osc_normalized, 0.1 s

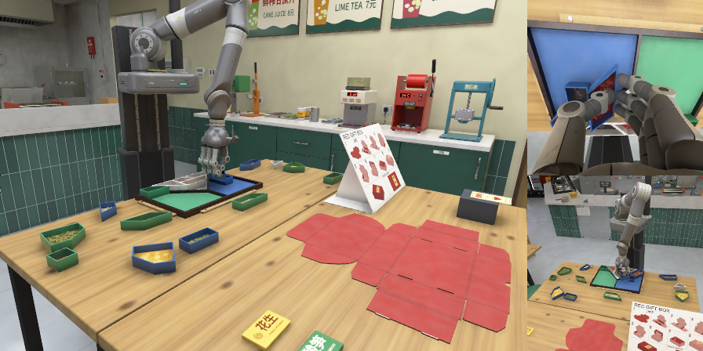R 329 151 88, 3 -5 -100, 33 -94 6, 0, tips 0 -11 175, 30 10 178, 0 10 178, -30 9 178. Base. Camera 1491 -422 448, -79 55 -28, 56 83 2

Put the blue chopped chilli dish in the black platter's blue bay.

[0.000, 0.000, 0.000, 0.000, 0.000, 0.000, 1.00, 0.000, 0.000, 0.000, 0.000, 0.000, 0.000, 0.000, 0.000, 0.000, 0.000, 0.000, 0.000, 0.000, 0.000, 0.000]
